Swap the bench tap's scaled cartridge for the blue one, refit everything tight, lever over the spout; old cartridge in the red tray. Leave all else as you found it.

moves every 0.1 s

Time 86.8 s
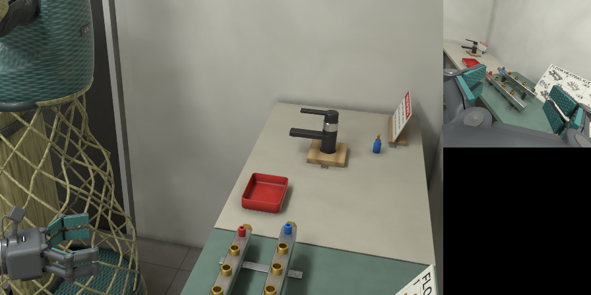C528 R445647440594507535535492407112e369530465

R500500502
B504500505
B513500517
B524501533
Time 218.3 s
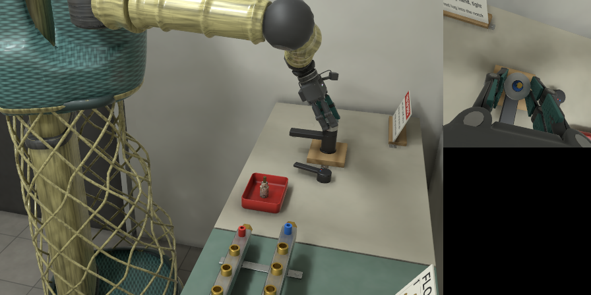C528 R591675632548586483468500405046e540573535

R502503501
hold
R502503502
R503503502
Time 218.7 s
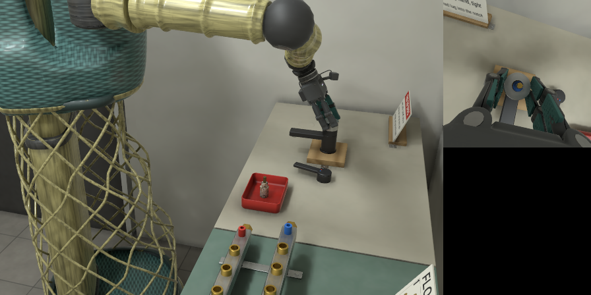C528 R591675632547586483468499405046e540573536

R505503502
hold
R506503502
R505502502
R503500501500501499500
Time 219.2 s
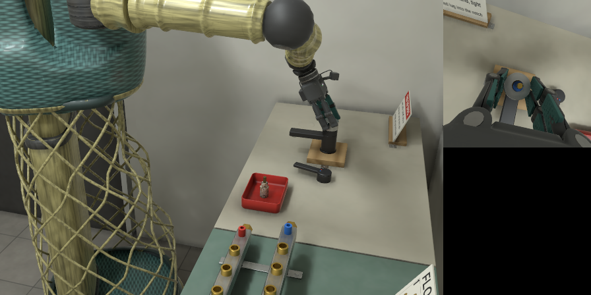C528 R591675632547587483467499405046e541573536

R501499500
R499500500500501499500
R498502499500501499500
R498503500500501500500
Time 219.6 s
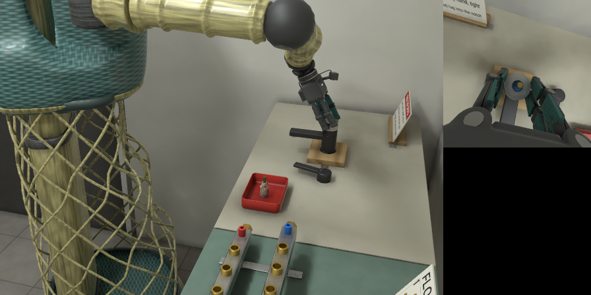C528 R591675632548586482466499406046e541573536

R499504500
hold
R499503500
hold
R500503500
hold
R500503499
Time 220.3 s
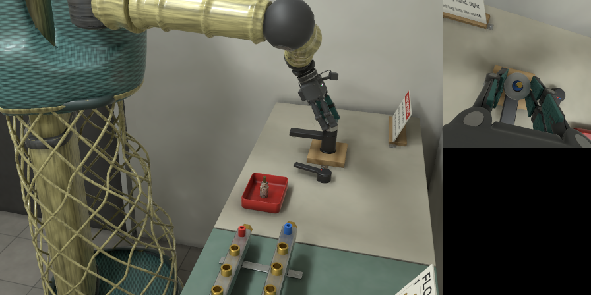C528 R591675632547586482465499406046e541573536

hold
R501503498
R502503498
R501503497
R501503496
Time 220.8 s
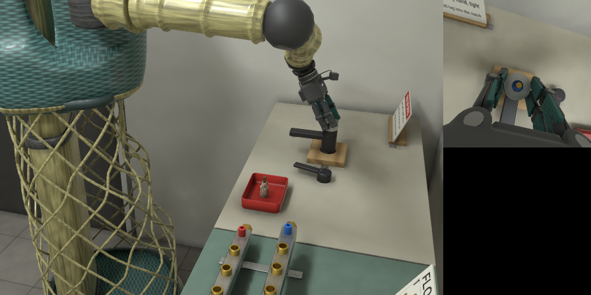C528 R591675632547586483466500406046e540573536

R502504495
R502503495499501500500
R501503493
hold
R501502494
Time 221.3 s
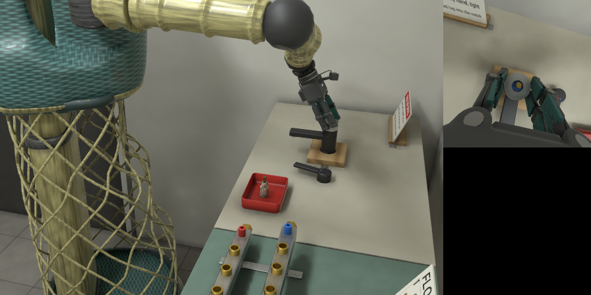C528 R591675632547586483466500406046e540573535

R501501496498500500500
R500500499498499500500
R500501500499499500500
R500503501
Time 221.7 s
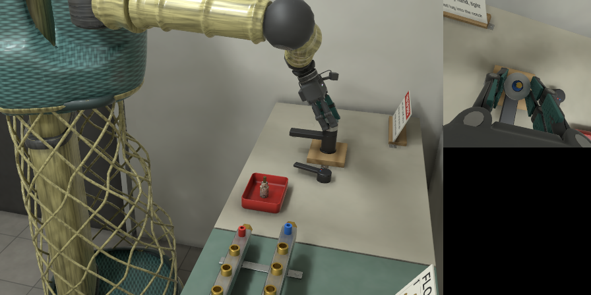C528 R591675632547586483467500406046e540573535

hold
R500503501499499500500
hold
hold
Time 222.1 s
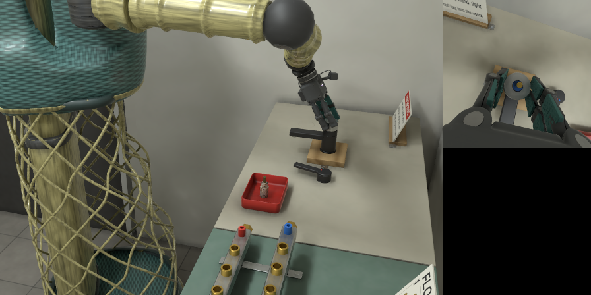C528 R591675632548586483468499405046e540572536

R500501501
R500503500
hold
R499503500
R498503499
R498503498500500501500
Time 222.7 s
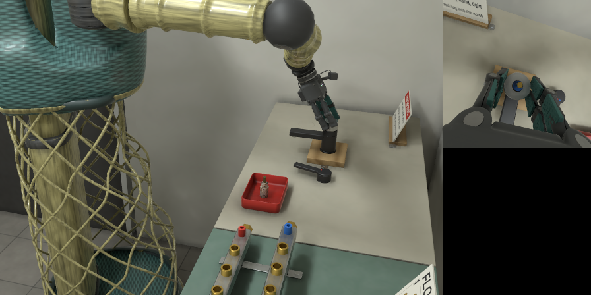C528 R591675632548586483468499405046e540572536

R497503499
R496503499
R496503499
R495503499
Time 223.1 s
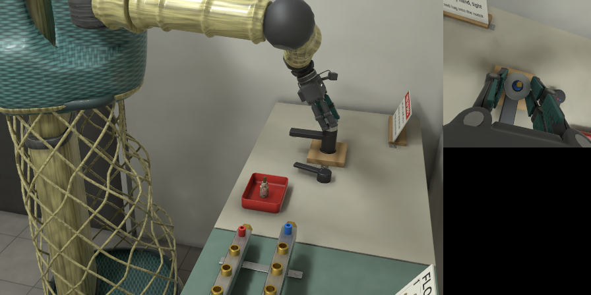C528 R591675632548586483468500405046e540572535

R493503500
hold
R494503501
R497503501
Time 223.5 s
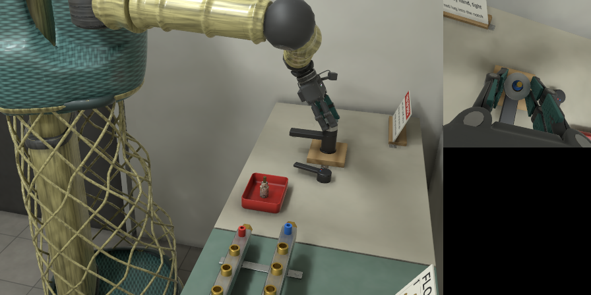C528 R591675632549586483468500405046e540572536

R499503501
R501503501
R502503501
R502503500
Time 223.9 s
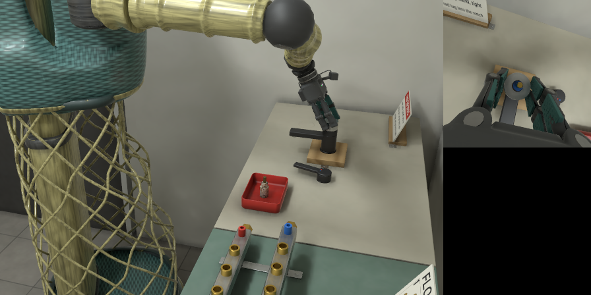C528 R591675632548586483468499405046e540572536

R502503500
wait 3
R501503502
hold
R502503503500499500500
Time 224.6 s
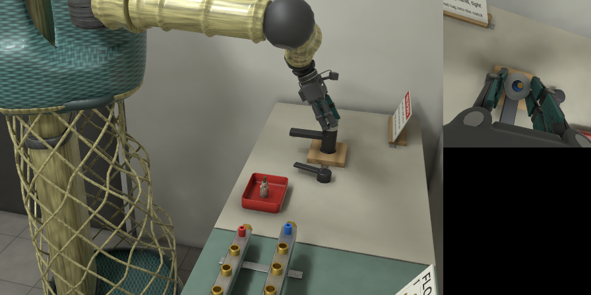C528 R591675632547586483468499405046e541572536

R503503503
R504503503
hold
R501501501500500500500
hold
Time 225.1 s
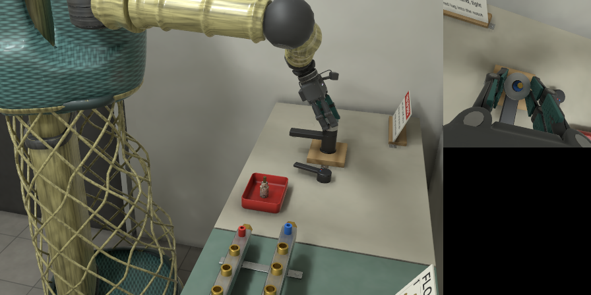C528 R591675632547586483468499405046e541572536

R501501501
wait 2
R501503502
R501505501
R502508501
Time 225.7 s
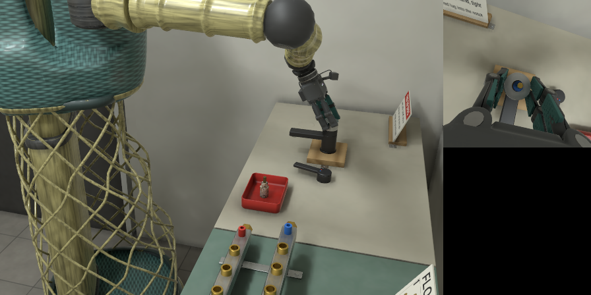C528 R591675632547586483468499405046e541572536

R502510501
R502512501
hold
R503512501
R503511501
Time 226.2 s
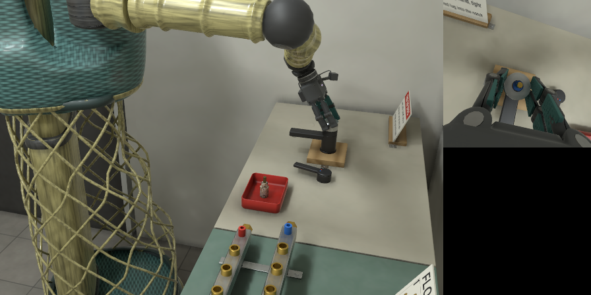C528 R591676632548586483468499405046e541573536

R502508501
R502504501
R502500502
R502498502
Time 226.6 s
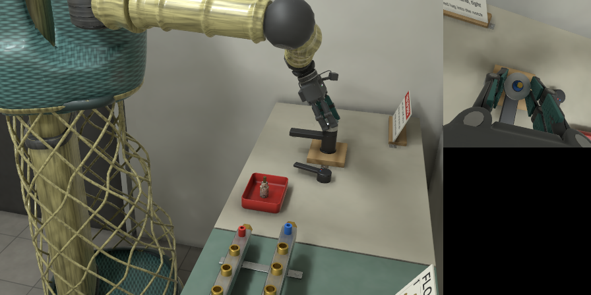C528 R591676632547586483468499405046e541572536

R501497502
hold
hold
R501497502500500500532
R501498501
